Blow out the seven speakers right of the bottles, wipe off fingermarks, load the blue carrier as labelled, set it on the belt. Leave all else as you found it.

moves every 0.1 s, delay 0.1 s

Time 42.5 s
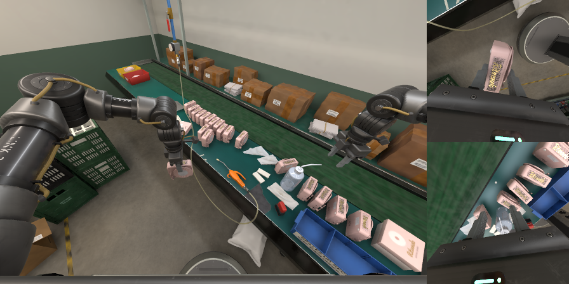C546 R635628347500600500505500400050e643540290 L462637344500600500516500401041e410543325 E500546

B500500423
B500500420
R501499499 B500500419
B500500417
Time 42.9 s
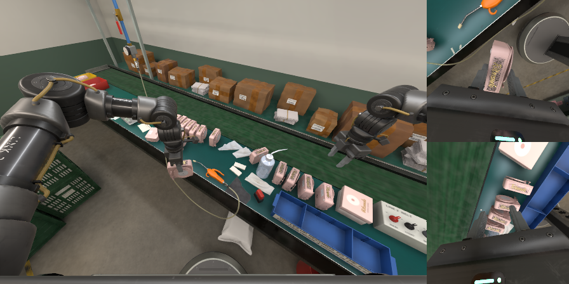C546 R635628347500600500505500400050e643540290 L462637344500600500516500401041e410543325 E500546

B501500417
R499500499500501500500 B501500415
B500500416
B500500420
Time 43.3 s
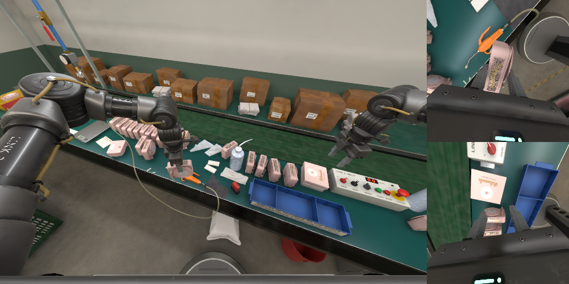C546 R635628347500600500504500400050e643540290 L462637344500600500516500401041e410543325 E500546

B500500423
B500500427
B500500430
R499499500 B500500436
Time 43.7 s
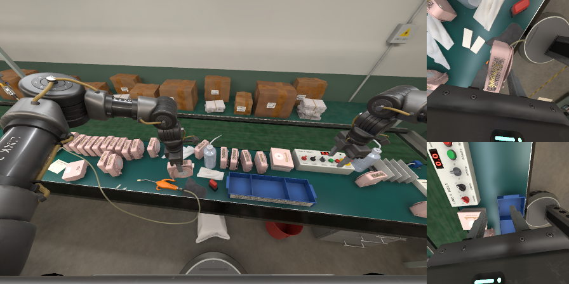C546 R635628347500600500504500400050e643540290 L462637344500600500516500401041e410543325 E500546

B500500442
B500500448
R499499500 B500500454
B500500462
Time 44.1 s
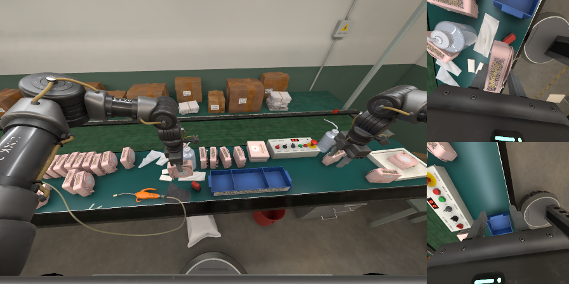C546 R635628347500600500504500400050e643540290 L462637344500600500516500401041e410543325 E500546

R499499501 L498499500 B500500470
R499500501500499500500 B500500479
R498499501 L498500500 B500500487
R498499501
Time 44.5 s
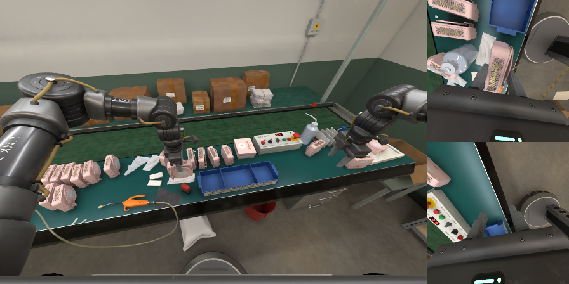C546 R634628347500600500504500400050e643540290 L462637344500600500516500401041e409543325 E500546

L499500499
R499500500
hold
L500499500
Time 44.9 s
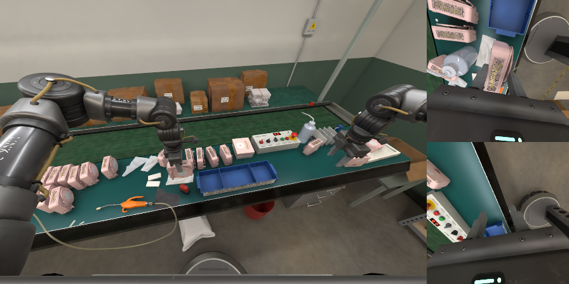C546 R634627348500600500505500400050e643540290 L462637344500600500516500401041e410543325 E500546

hold
hold
L499499500
L495499499500498500500
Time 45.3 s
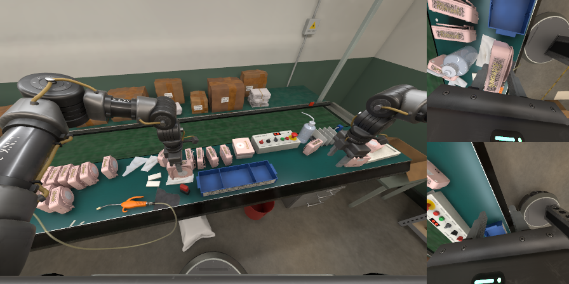C546 R634628347500600500505500400050e643540290 L462637344500600500516500401041e409543325 E500546

L489500499500495500500
L478500498500491500500
L468500498500487500500
L461500497500483500500
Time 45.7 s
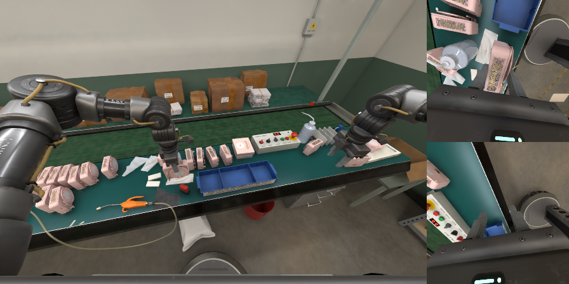C546 R634628347500600500505500400050e642540290 L455637343500600500525500403041e405543324 E500546

L457500497500481500500
L455500497500481500500
L455500497500481500500e463499480
L454500497500481500500e466499479
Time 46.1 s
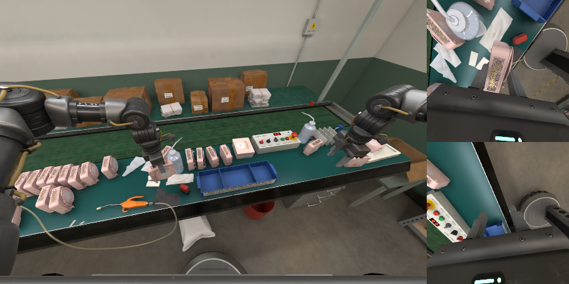C546 R634628347500600500505500400050e643540290 L438638342500600500549500413041e391544317 E500546

L454500497500481500500e467500478
L455500497500481500500e470501478
L455501497500481501500
L455500497500481501500
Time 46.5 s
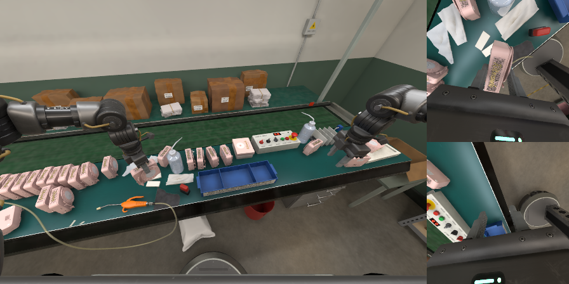C546 R634628348500600500505500400050e643540290 L420638341500600500570500429041e377544308 E500546

L455500498500480500500
L456500498500481500500
L455500497500481500500
L455500497500481500500e480501477
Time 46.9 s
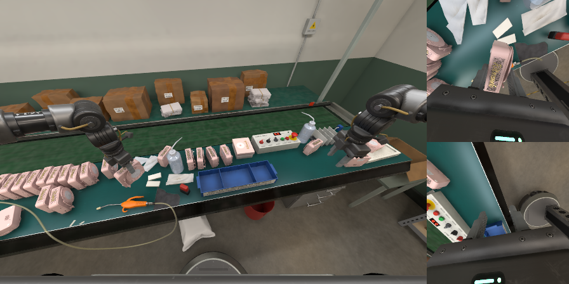C546 R634627347500600500505500400050e643540290 L402638340500600500587500450041e366546299 E500546

L455500497500481500500e482500478
L456500497500481500500e486500481
L456500497500481501500
L456500497500481501500
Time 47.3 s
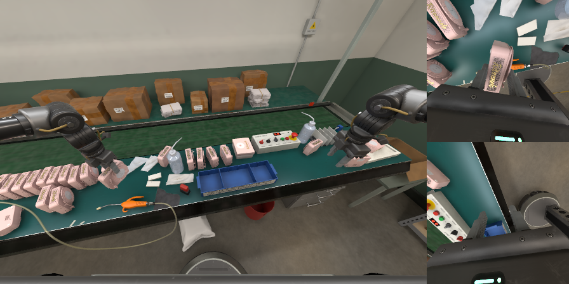C546 R634628348500600500505500400050e643540290 L383639338500600500597500476041e359546289 E500546

L455500497500480500500
L456501497500481500500
L457501497500481501500
L464501498500483501500
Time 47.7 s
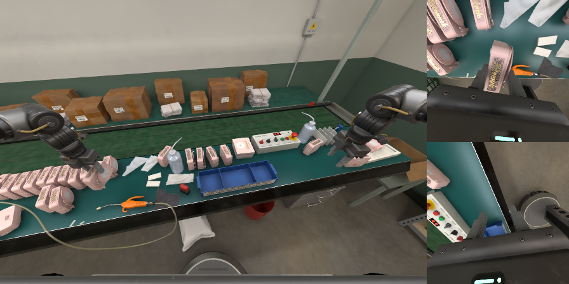C546 R634627347500600500505500400050e643540290 L365639337500600500600500503041e354548283 E500546

L473501498500485500500
L481503499500491500500
L486504499
L492503499
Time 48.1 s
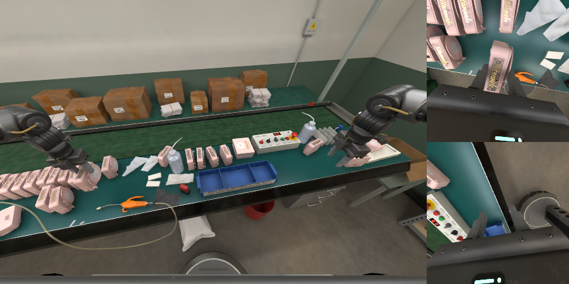C546 R634628347500600500505500400050e643540290 L355640337500600500598500520041e353549280 E500546

hold
hold
L501499500
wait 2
L500506500
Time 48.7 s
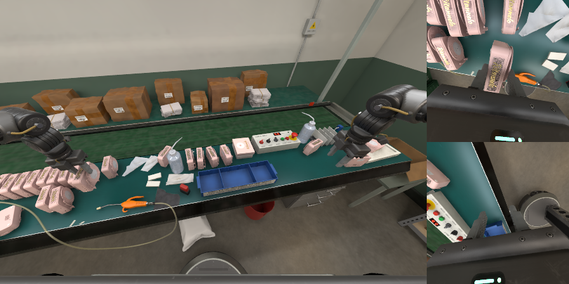C546 R634628347500600500505500400050e643540290 L353641336500600500598500520041e353550280 E500546

L500514500e502502504
L500524500
L501532500
L500539499
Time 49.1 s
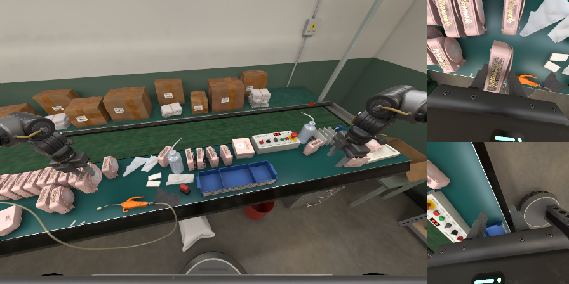C546 R634628348500600500505500400050e643541290 L353647337500600500598500520041e354552282 E500546

L500541500
L500534500
L500525500
L500517500
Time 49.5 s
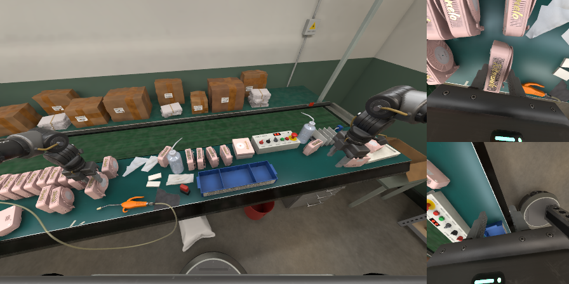C546 R634628347500600500505500400050e643541290 L353663336500600499598500520041e356560285 E500546

L500511499
L500505499
L500502500500500500510
L500500500500500500509
